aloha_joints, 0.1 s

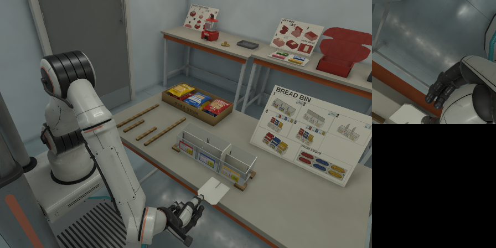R joints 97 27 118 39 70 22, 249 -483 4, 100 -2 -8, -8 1 -100, 24, tips 22 44 177, 33 89 178, 9 89 177, -14 57 94, -30 55 85. Torso joints 387. Base. Camera -212 -718 723, 67 46 -59, 61 -79 7
[1.689, 0.463, 2.066, 0.687, 1.230, 0.387, 0.17, 0.022, 0.044, 0.177, 0.033, 0.089, 0.178, 0.009, 0.089, 0.177, -0.014, 0.057, 0.094, -0.030, 0.055, 0.085, 0.387, 0.000, 0.000, 0.000]

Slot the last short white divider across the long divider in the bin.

[1.638, 0.463, 2.070, 0.744, 1.190, 0.419, 0.18, 0.022, 0.044, 0.177, 0.033, 0.089, 0.178, 0.009, 0.089, 0.178, -0.014, 0.057, 0.094, -0.030, 0.055, 0.085, 0.387, 0.000, 0.000, 0.000]
